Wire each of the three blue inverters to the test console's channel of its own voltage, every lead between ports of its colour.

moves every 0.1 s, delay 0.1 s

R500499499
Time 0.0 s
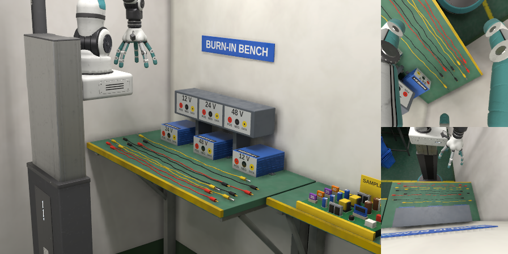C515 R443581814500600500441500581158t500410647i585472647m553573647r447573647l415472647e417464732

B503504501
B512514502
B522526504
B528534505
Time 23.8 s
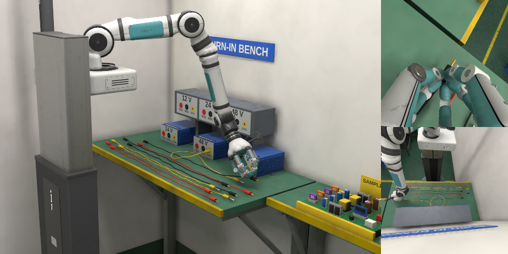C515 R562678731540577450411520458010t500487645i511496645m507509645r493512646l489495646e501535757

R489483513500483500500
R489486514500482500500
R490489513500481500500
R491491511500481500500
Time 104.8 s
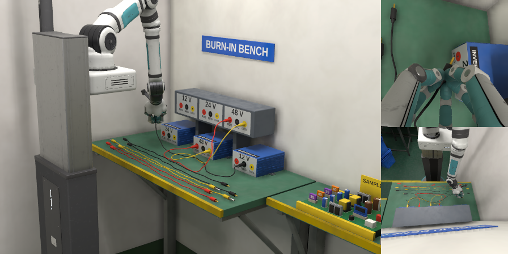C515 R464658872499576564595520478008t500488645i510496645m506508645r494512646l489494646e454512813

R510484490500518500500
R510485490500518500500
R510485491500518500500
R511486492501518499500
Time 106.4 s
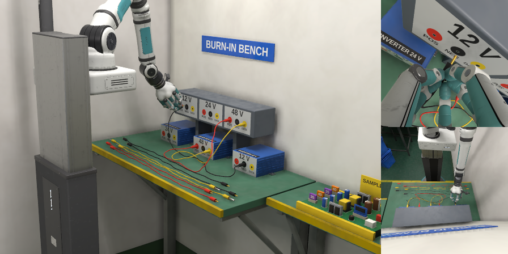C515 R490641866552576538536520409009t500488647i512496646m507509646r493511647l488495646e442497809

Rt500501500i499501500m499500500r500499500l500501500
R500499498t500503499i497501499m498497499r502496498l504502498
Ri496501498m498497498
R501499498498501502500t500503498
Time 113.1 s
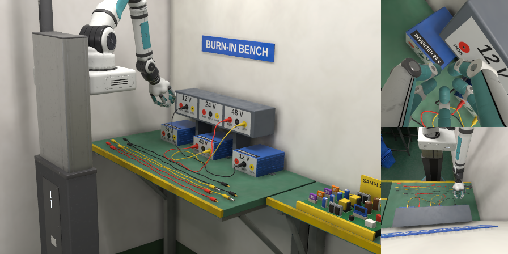C515 R477636869537577552564520426026t500479647i520493646m512517647r488517646l481494647e440492805

R477509504500482500500
R477511504500482501500
R477512505500481501500
R478513505501481500500
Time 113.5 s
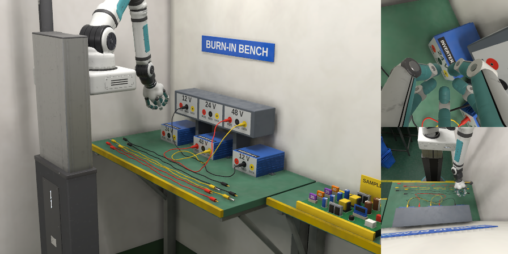C515 R466641872521577560582519446026t500479647i520493646m512517647r488517646l480494647e441495807

R478515504501482500500
R478516504500482500500
R477517505500482500500
R478519505500482501500
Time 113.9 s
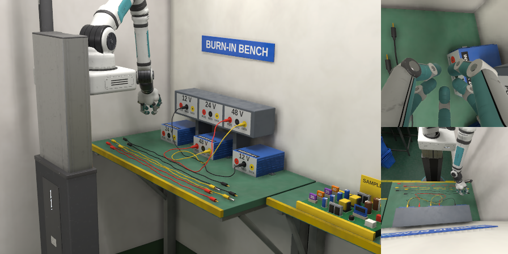C515 R455647874504577564594519471026t500479647i520493646m512517647r488517646l480494647e443500811

R478520505500482501500
R479521505500482500500
R478523505501482500500
R478524505501482501500
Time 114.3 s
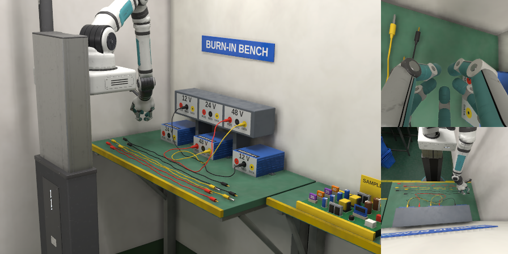C515 R445657877486577562598519498026t500479647i520493646m512517647r488517646l480494647e445509817

R479525505500482500500
R480525504500483500500
R482523504500485500500
R487517503500489500500
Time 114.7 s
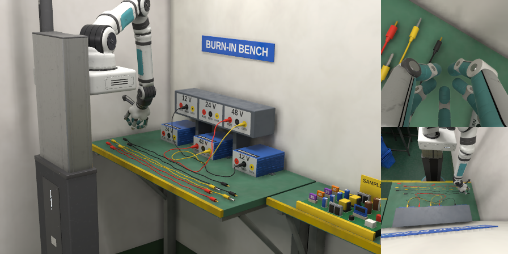C515 R435669880470577557595519524026t500479647i520493646m512517647r488517646l480494647e445521822

R491511501500493500500
R495505500501496500500
hold
hold
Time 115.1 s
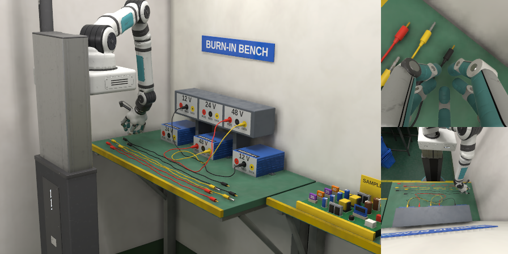C515 R431675881463577553591519536026t500479647i520493646m512517647r488517646l480494647e445528825

hold
hold
R497500504500501500500
R494502510500502500500
R490505515500503500500
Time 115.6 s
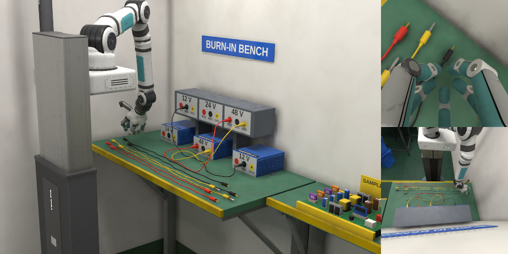C515 R430675882463576553591519536026t500479647i520493646m512517647r488517646l480494647e444528825

R488507518500504500500
R488513518500504500500
R490518516500503500500
R493520511500502500500
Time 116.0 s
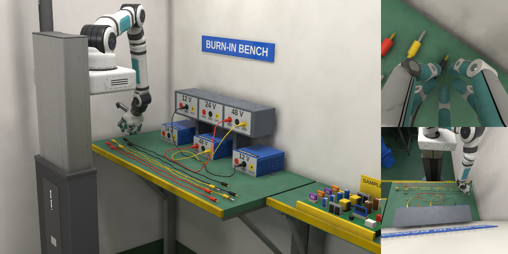C515 R426679890466577554593520531026t500479647i520493646m512517647r488517646l480494647e439533828

R496518506500502500500
R498513502
R499509500t500502500i499500500m499498500r501499500l502501500
R500505498t500505500i495501500m497496500r503496500l505502500
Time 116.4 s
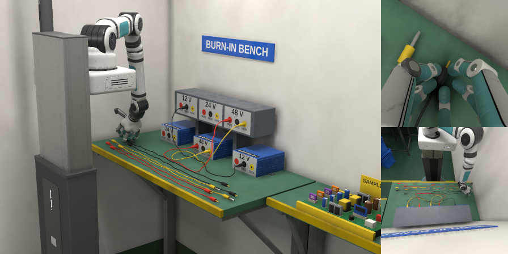C515 R423687894467577555594520528026t500479647i520493646m512517647r488517646l480494647e437541830

Rt500506500i492503500m497496500r504494501
R501502498t500505500i495502500m497495500r501496501l504502500
R501502497t500505500i495502500m497495500r498501500l499501500
Rt500501499i498501499m499498499r500498499l501502499
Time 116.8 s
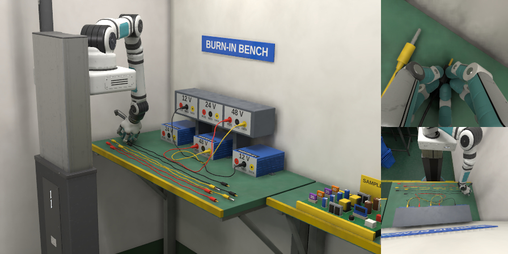C515 R424689894467577555594520528015t500485647i515495647m509513647r493513647l486493646e437543830

R500501497t500503498i494502497m496496496r502494497l505504497
R500498497t500503497i494502496m496495495r503492497l506504497
R500493498t500504498i494502497l506505497
R500488499t500501500i498501499m499499499r501496499l502503499
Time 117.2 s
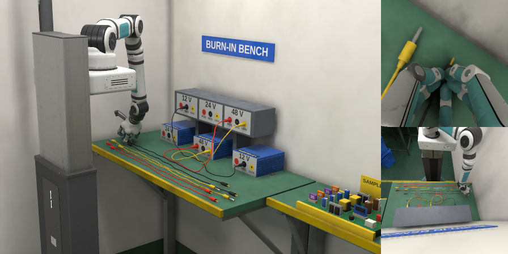C515 R424689893467577555594520528009t500487645i511496645m507509645r494512646l488494645e437543830

R500485499t500503499i496502498m497497498r502493497l505504497
R500483499
R500483499m497496498r503493496
R500489498r503493496l506504497
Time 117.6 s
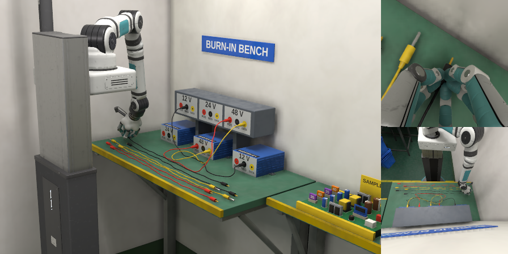C515 R424683893467577555594520528009t500488645i510496645m506509645r494512646l488494646e437538830

hold
R499499499
Ri496502497
hold
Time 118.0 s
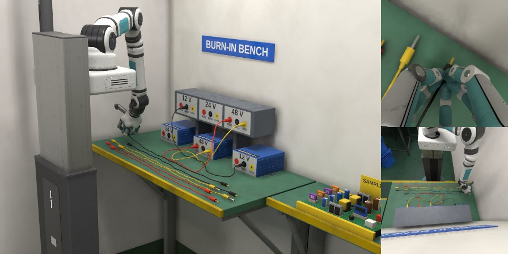C515 R424681893467577555594520528008t500488645i510496645m506509645r494512646l489494646e437535829

hold
R504491494501504500500
R508482489501508500500
R513472484500511500500
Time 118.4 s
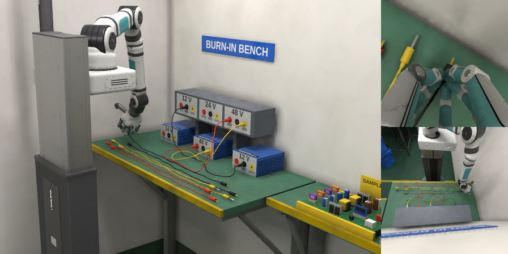C515 R425679892470577557595520524008t500488645i510496645m506509645r494512646l489494646e437534829

R517466480500513500500
R521462477500514500500
R523462475500514500500
R525462474500514500500
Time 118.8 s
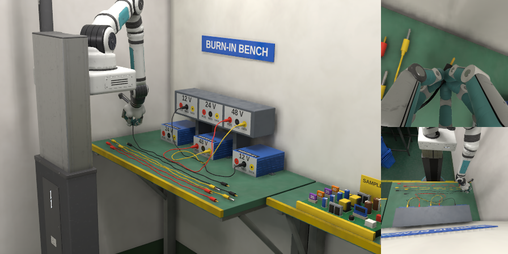C515 R434664883481577562598520505008t500488645i510496645m506508645r494512646l489494646e438518824

R526464474500514500500
R527465473500513500500
R529467472500513500500
R530469471500513500500
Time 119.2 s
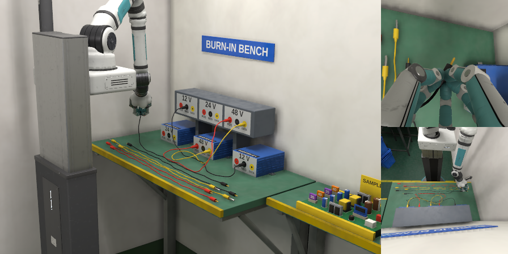C515 R446648872494576564597520485008t500488645i510496645m506508645r494512646l489494646e441502813

R530472470500513500500
R531475468500513500500
R532478467500514500500
R533481466499515500500
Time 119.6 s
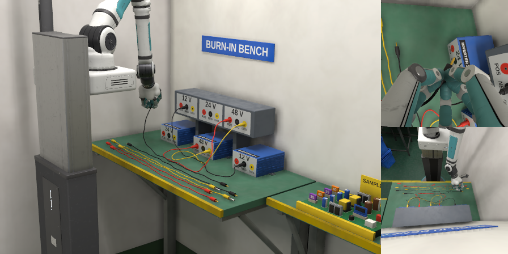C515 R460636859507576564592520466008t500488645i510496645m506508645r494512646l489494646e445490801

R534485465499515500500
R535490464500515499500
R535494464500516499500
R536499464500517500500
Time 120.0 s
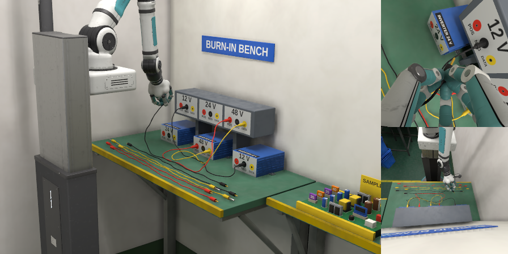C515 R476631843522577560581520445008t500488645i510496645m506508645r494512646l489494646e449483790

R536504464500517500500
R535511467500518499500
R534518470500518499500
R531527475499518500500
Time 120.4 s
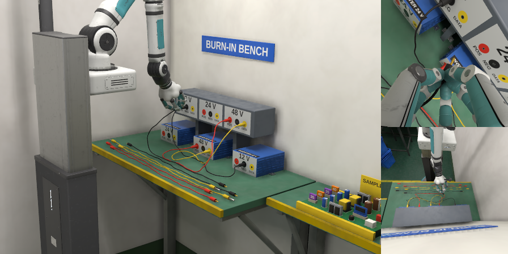C515 R492634828537577553564520426008t500488645i510496645m506508645r494512646l489494646e457485785

R528535481499517500500
R522543489500515499500
R517547495500512499500
R512549499500509500500
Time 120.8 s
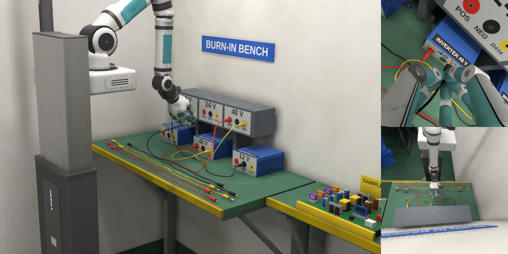C515 R504651821548577542544520413008t500488645i510496645m506508645r494512646l489494646e469499790

R509549501500507500500
R506546502500504499500
R504541502500502500500
R503532501500501500500
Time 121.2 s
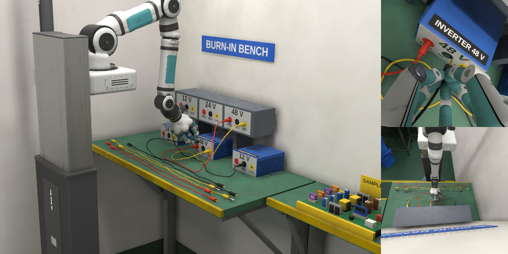C515 R508672822552577538537520409008t500488645i510496645m506508645r494512646l489494646e477520799

R502522500
R500511500
hold
hold
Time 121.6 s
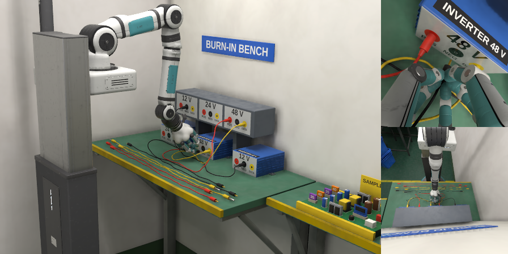C515 R509681822552577537536520409008t500488645i510496645m506508645r494511646l489494646e480531801

hold
hold
Rt500501501i501500502m500501502r498500501l498501501
R500499498501500499500t500500501i501500500m499500500r500497499l501502499
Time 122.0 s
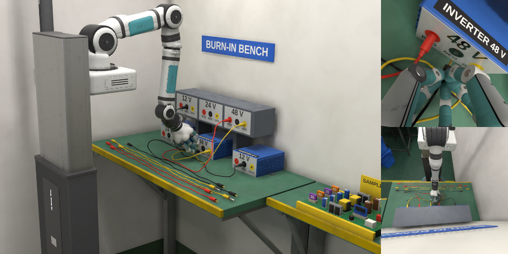C515 R509681822552577537536520409008t500488645i510496645m506508645r494511646l489494646e480531801

R500499498503499496500t500501499i499501499m499498499r501496498l503503498
R499499498505498493500t500501500i499500501m500499500r499500500l499500500
R498499497506497492500t500503499i497501499m498497499r502497498l503501499
R499499497506496492500t500505498i494502497m496494497r505494497l506502497
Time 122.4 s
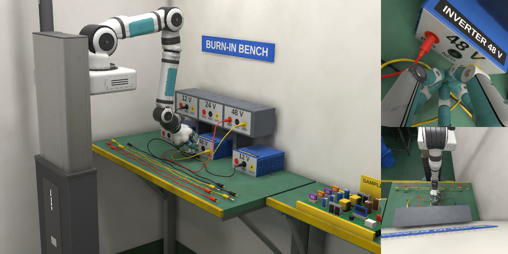C515 R509680822556571542540522411009t500488646i512496646m507509646r492510646l488496646e480534801

R499499498505497493500t500501500i499500500m500500501r501500500l500500501
R500499498504498495500m500499500l499500500
Rt500503499i496501498m498497498r502498498l503501498
Rt500501500i499501500m500500499r501499500l501500500
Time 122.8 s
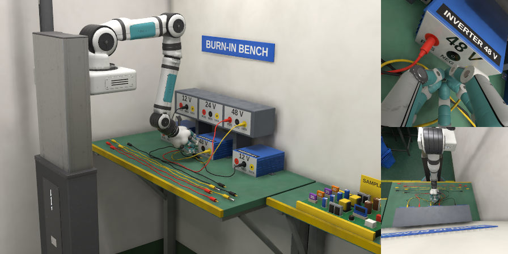C515 R509680822560563549545524414008t500488647i512496647m507509647r492510646l488496646e482540800

Rt500502499i497501498m498497498r502498499l502501499
Rt500503498i495502498m497496498r503497498l504501498
Rt500501500i499500500m500499500r501499500l502501500
R499498499t500497500i502499500m502502500r499501500l499500501
